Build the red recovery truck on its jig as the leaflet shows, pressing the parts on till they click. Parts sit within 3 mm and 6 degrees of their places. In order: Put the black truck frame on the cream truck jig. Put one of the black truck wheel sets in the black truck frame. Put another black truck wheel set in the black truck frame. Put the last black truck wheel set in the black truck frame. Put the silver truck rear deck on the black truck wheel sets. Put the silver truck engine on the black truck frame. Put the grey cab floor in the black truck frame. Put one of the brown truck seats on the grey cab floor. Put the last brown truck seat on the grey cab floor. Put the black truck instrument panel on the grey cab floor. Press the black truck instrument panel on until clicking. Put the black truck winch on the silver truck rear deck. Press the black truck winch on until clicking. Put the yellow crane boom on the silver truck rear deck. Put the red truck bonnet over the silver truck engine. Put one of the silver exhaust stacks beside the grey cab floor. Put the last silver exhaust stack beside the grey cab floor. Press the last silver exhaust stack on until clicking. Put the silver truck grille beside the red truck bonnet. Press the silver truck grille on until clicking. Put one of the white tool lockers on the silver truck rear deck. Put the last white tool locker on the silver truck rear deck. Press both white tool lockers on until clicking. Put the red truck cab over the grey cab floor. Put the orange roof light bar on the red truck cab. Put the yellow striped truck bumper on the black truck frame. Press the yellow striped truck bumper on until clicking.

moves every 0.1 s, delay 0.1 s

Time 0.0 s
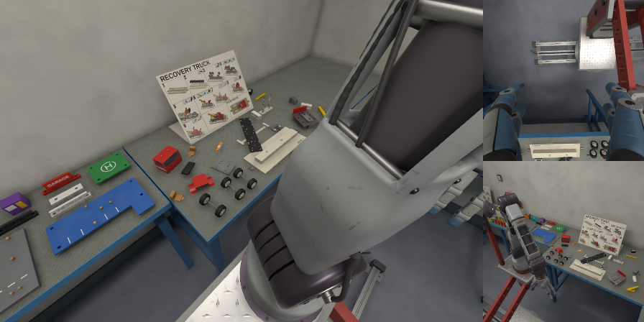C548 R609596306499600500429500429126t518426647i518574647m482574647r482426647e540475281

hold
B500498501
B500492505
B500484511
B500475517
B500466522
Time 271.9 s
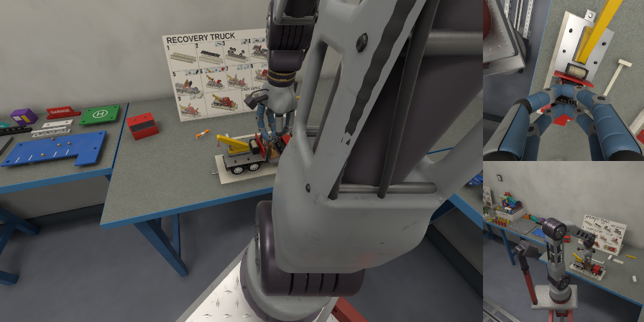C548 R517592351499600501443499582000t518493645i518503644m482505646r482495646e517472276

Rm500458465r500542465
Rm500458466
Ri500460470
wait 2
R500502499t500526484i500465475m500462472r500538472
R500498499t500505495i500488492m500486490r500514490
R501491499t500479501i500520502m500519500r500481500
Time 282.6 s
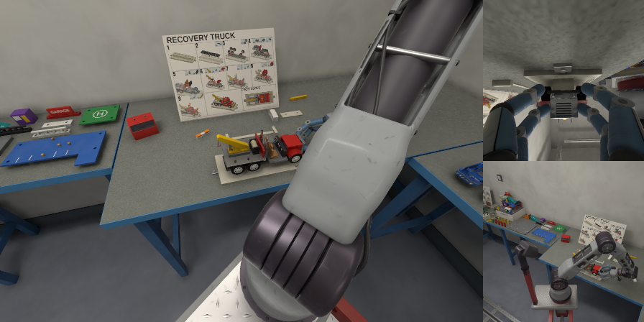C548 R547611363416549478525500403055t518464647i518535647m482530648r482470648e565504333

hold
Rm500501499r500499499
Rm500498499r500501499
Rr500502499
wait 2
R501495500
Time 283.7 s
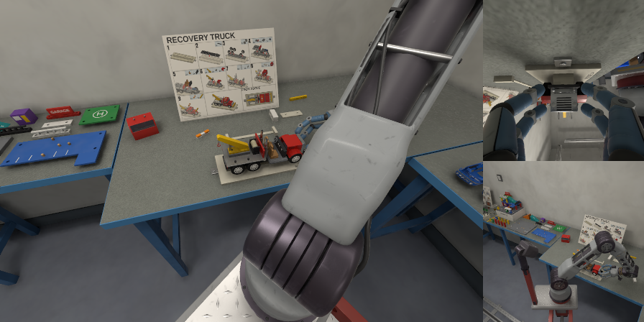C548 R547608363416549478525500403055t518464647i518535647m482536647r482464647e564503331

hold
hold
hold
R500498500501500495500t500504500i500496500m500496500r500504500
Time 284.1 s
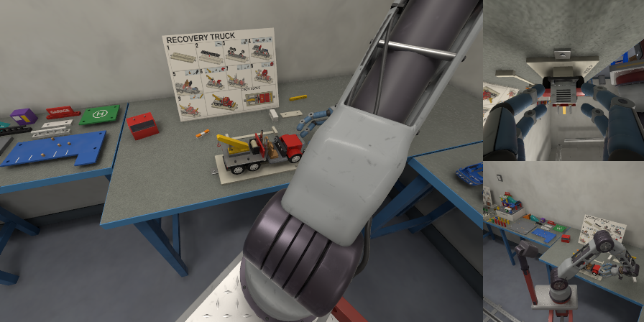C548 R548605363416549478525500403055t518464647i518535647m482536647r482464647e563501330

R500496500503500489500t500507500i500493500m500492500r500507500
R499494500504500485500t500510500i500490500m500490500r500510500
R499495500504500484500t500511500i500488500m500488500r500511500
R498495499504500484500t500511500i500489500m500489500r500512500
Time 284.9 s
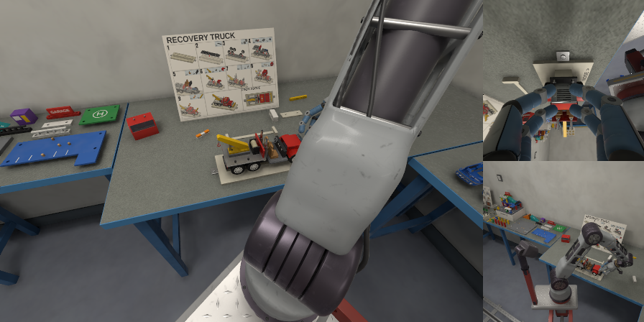C548 R547603363439578484525500403021t518480646i518518645m482518646r482481645e549488319

R497496499504500485500t500520492i500472487m500472487r500528487
R498496499504500484500t500499500i500500501m500499500r500500501
R498496500504500484500t500493503i500510504m500510504r500491504
R497497499504500485500
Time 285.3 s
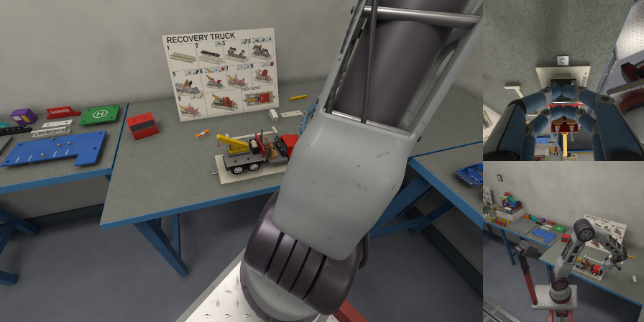C548 R547602363457590489525500403003t518488644i518507642m482508643r482491643e540482311

R496497500504500485500
R496497499504500485500
R497498499504500486500
R498501499503500491500
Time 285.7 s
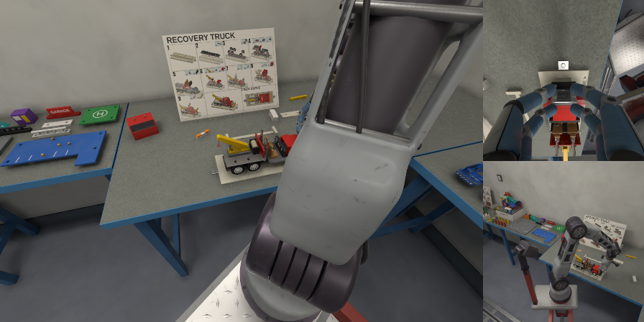C548 R547601362477597494525500403021t518481646i518519646m482518647r482482646e532477304

R499504500501500496500
R500506500
R500505500
R500506499
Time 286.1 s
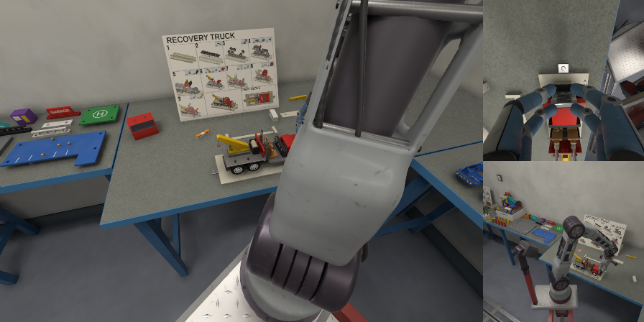C548 R547602363483598495525500403021t518481646i518519646m482518646r482481646e529476302

R499507499
R499508499m500501501r500499501
R499508499
hold
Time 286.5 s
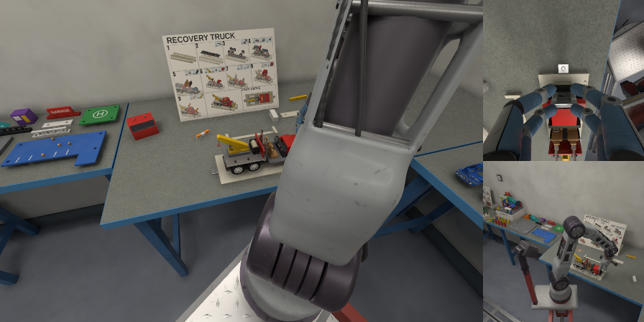C548 R547602363482598496525500403021t518481646i518519646m482518646r482481646e530477302

Rr500499502
hold
Rm500502502
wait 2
R499504499t500496500i500504500m500506502r500494502
R500498499t500492500i500508500m500511502r500489502
R500492499t500489500i500511500m500517502r500484502
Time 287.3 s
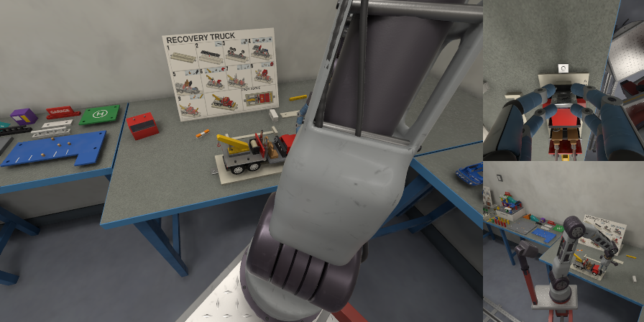C548 R546602362482598495525500403025t518479646i518520646m482519646r482481646e530477302

R500485501t500489500i500512500m500520501r500481501
R498481508500500499500t500489500i500512500m500512499r500488499
R496481516t500489500i500512500m500508499r500491499
R492494531500501498500t500491500i500510500m500505499r500494499
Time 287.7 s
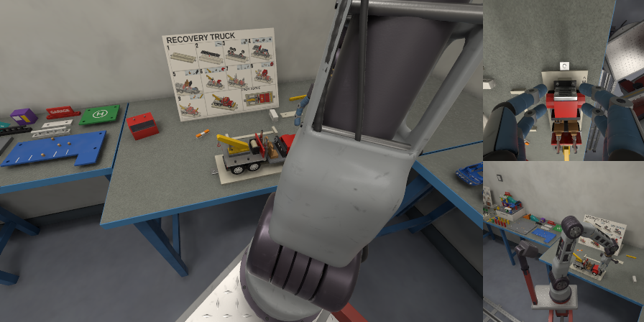C548 R546596364483598495525500403052t518466647i518534647m482538647r482462647e528476299

R489509543501502496500t500494500
R486518553501502495500r500498500
R485518556501502495500
R485519558502503494500
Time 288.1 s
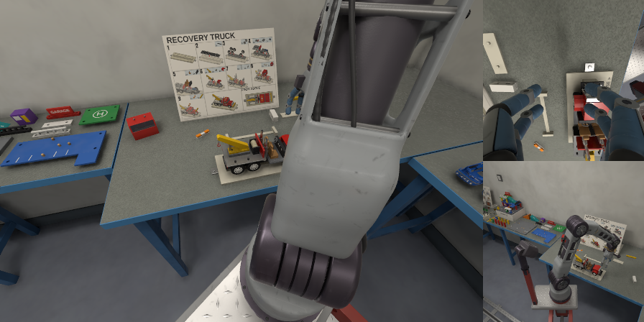C548 R542599382488599496523499403067t518458647i518542647m482542647r482458647e528479310

R485519557502503494500
R486517554502503495500
R487516550502502496500
R489513542502502496500
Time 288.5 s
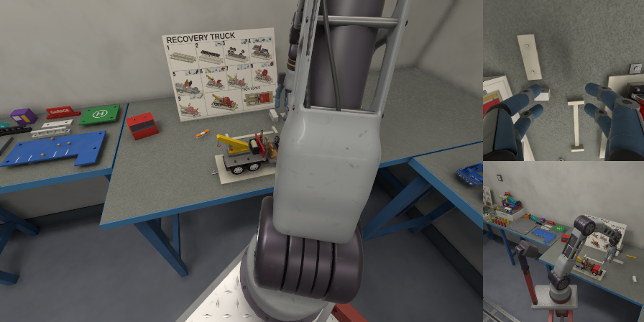C548 R537606404496600498519498402067t518458647i518542647m482542647r482458647e527488328

R491513534
R495513521501501498500
R498514510
R500509503
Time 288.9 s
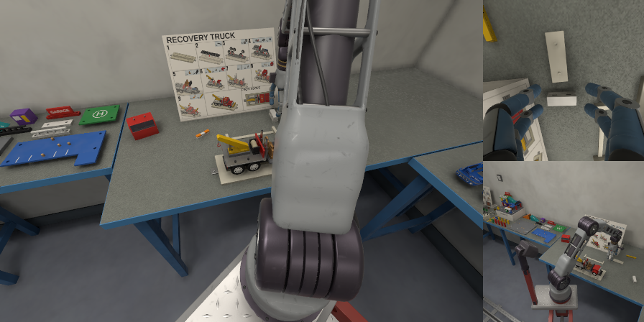C548 R534612416500600498517498402067t518458647i518542647m482542647r482458647e525495339

hold
R500500500
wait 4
R500502500
R500504500
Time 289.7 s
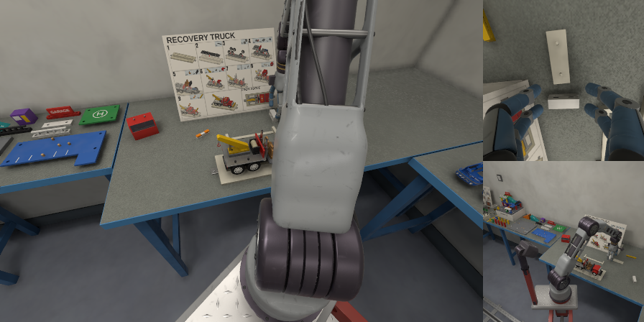C548 R534614417500600499517499401067t518458647i518542647m482542647r482458647e525496341

R500507500
R500509500
R500510500
R500508500
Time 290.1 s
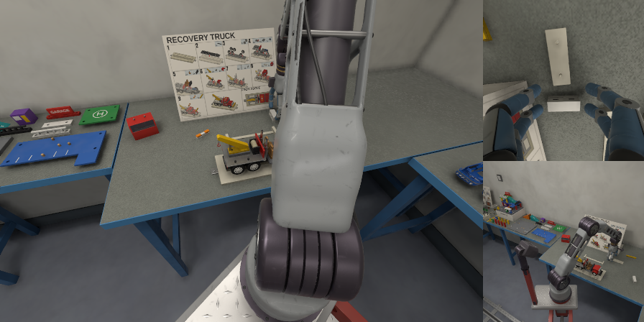C548 R534616417500600499517499401067t518458647i518542647m482542647r482458647e525497342

R500505500
R500503500
hold
hold
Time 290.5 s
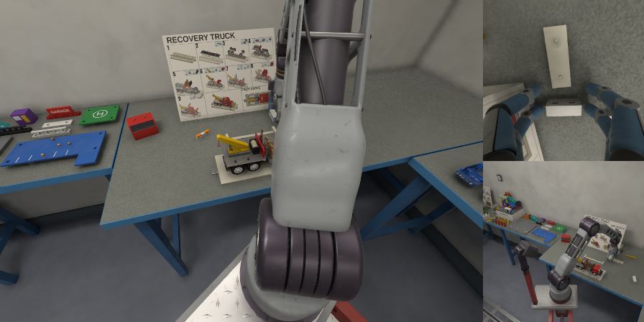C548 R534618417500600499517499401067t518458647i518542647m482542647r482458647e525498343

hold
Rm500493500r500508500
hold
Rm500493500r500508500
Rm500493500r500506500
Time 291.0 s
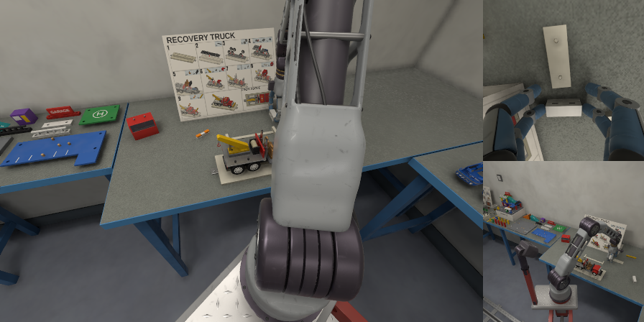C548 R534619417500600499517499401067t518458647i518542647m482537647r482464647e525498343

Rm500493500r500507499
Rm500492499r500508499
Rm500492499r500508499
Rr500508499
Rm500492499
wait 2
R500492500
R499484499
R495474497500497500500
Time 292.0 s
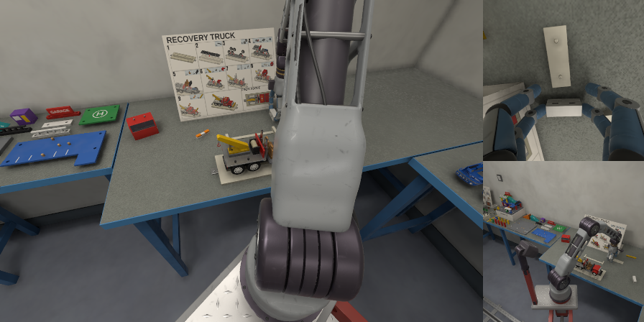C548 R534617417500600499517499401067t518458647i518542647m482535647r482465647e525498343

R487472493500492500500
R473476485500482500500
R459486476500472500500
R450491468500464500500
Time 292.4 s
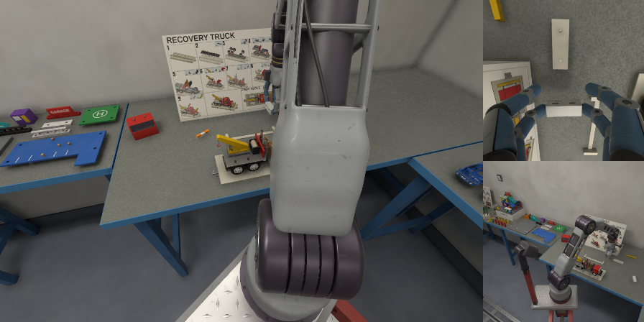C548 R526607412500600499534499406067t518458647i518542647m482535647r482465647e522493336

R449490463500458500500
R452489459499455500500
R457489455499454500500
R464488449499454501500
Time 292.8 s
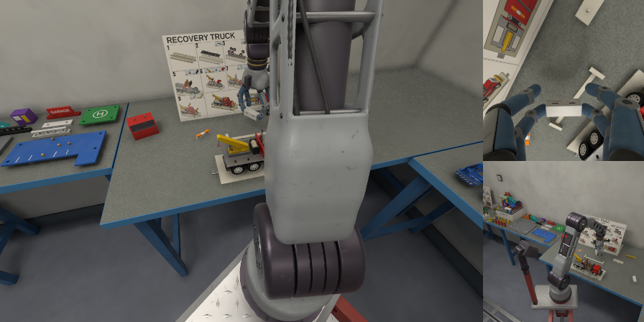C548 R506603397501600499580499440067t518458647i518542647m482535647r482465647e513485324

R471488445499455501500
R478488444499458501500
R482490447499463500500
R487491454500471500500
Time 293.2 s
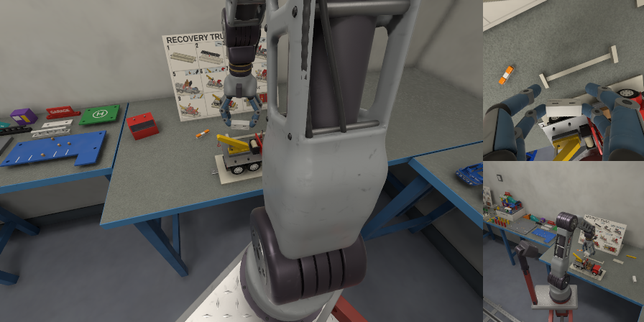C548 R495598375500600500600500497067t518458647i518542647m482535647r482465647e510477306

R490495462499478500500
R494502475499487501500
R497508487499494501500
R499508495
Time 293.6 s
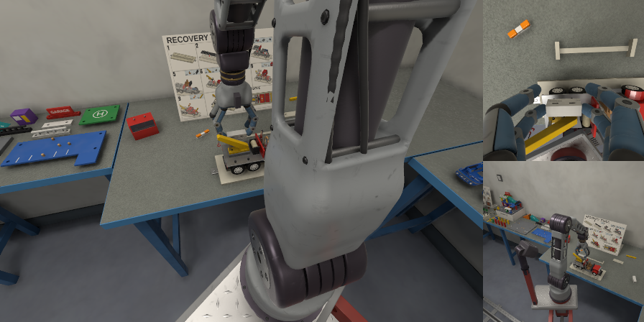C548 R492598362500600500597500524067t518458647i518542647m482535647r482465647e511474293

hold
hold
hold
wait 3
R500502500499500499500
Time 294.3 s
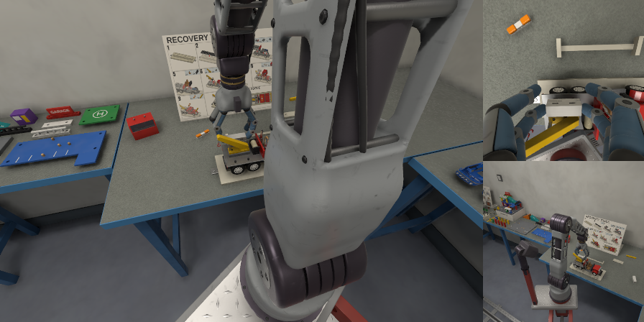C548 R491599361500600499597500525067t518458647i518542647m482535647r482465647e511474294

R500504501
R500506501
R500507500
R500506500
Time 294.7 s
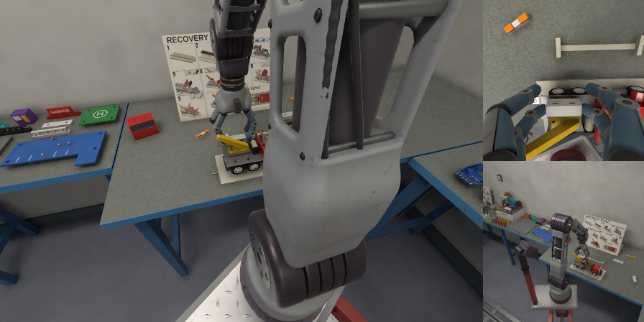C548 R491601361501600498597500525067t518458647i518542647m482535647r482465647e510474295

R500504500
hold
hold
hold
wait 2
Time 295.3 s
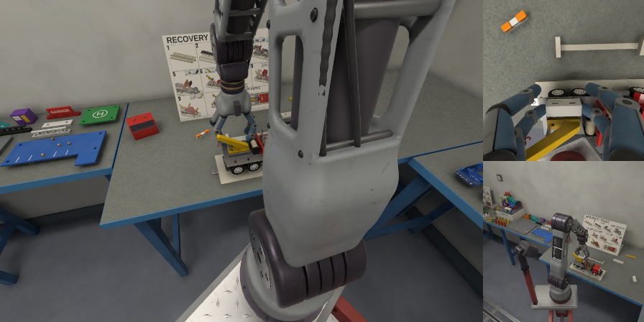C548 R491602361501600498597500525067t518458647i518542647m482535647r482465647e510475297

hold
hold
R500501500
R500502500
R500502500
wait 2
Rm500507500r500493500
Rm500508500r500492500
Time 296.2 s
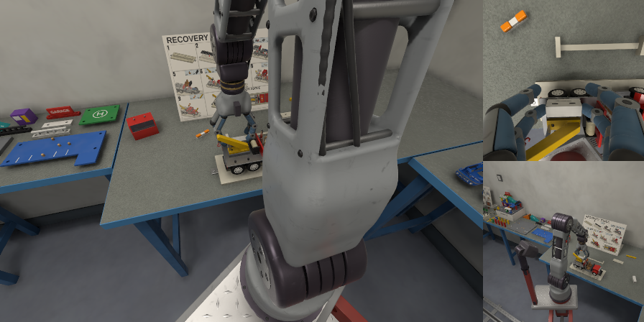C548 R491602361501600498597500525067t518458647i518542647m482535647r482465647e510475297

Rm500508500r500492500
hold
Rm500503500r500499500
Rr500502500
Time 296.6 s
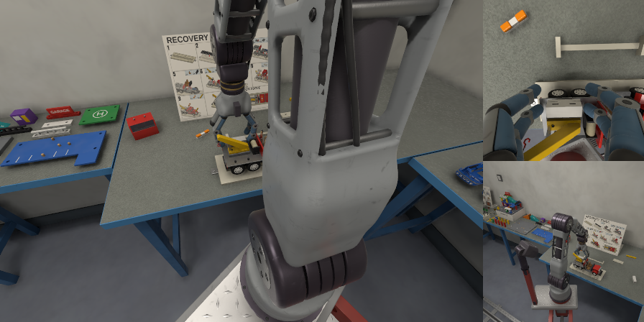C548 R491603361501600498597500525067t518458647i518542647m482541647r482457647e510475297

hold
Rm500502499
hold
Rm500501499
Rm500502500
Rm500502501
Rm500501501
R500498500m500501501
R500494500
R500490500
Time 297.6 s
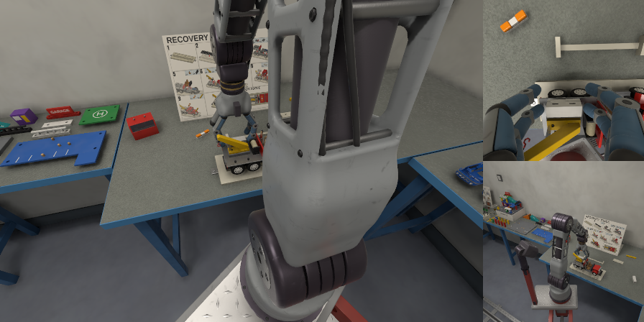C548 R491603361501600498597499525067t518458647i518542647m482541647r482459647e510475297

R500488500
R500490500
Rm500500499
R500499500
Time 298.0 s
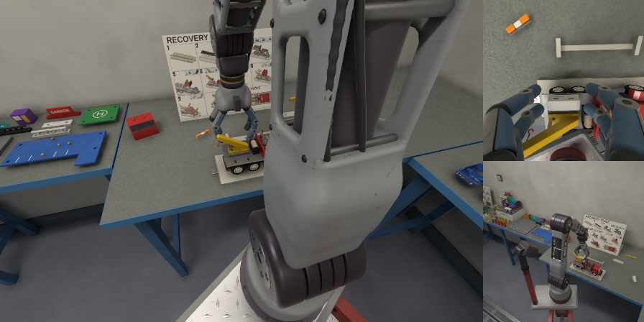C548 R491598361501600498597500525067t518458647i518542647m482541647r482459647e511474294

hold
hold
R500492500m500501500r500499500
R502485502
R511482507500496501500
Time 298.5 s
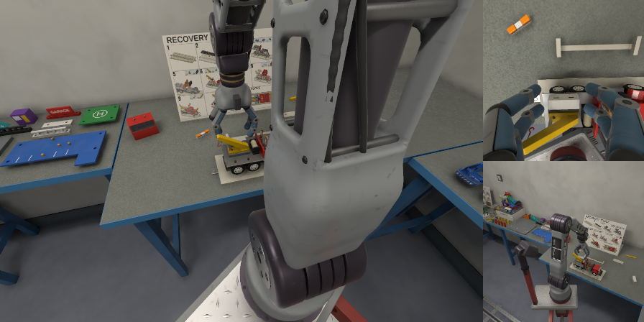C548 R491597361501600498597500525067t518458647i518542647m482541646r482459647e511474293

R521487515499491501500
R534496522499485502500
R543505528498479502500
R551510532498473503500
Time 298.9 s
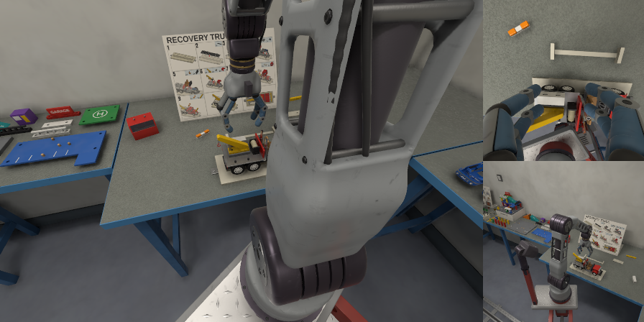C548 R499592367499600497593502536067t518458647i518542647m482542646r482459647e513474293

R554511533499470504500
R556511532500467504500
R557511530500465504500
R557512528500464505500
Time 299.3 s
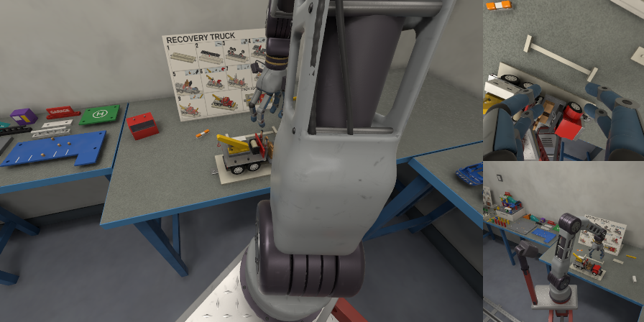C548 R520596379494600494572508569067t518458647i518542647m482542646r482459647e519477307

R559511525500464506500
R560511522501463506500
R561511518502463506500
R562510514502464506500
